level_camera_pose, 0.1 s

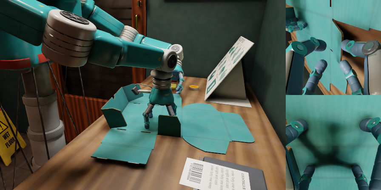R 64 325 604, 1 100 0, 83 -1 56, 96, tips 0 -55 123, 55 0 122, 0 54 123, -55 0 123. L 140 288 823, -13 64 -76, -61 55 57, 34, tips 0 24 123, 23 0 123, 0 -23 123, -23 0 122. Base. Camera 340, 0 35 94, 100 -1 0
R516581401501600500583499556096t500500500i500500500m500500500r500500500 L535572456487564424439555557034t500500500i500500500m500500500r500500500 B500500500

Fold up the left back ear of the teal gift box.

R516585401500600500583500556096i507500500r496500501 L534572454486564424439554557033t500499500r503500500
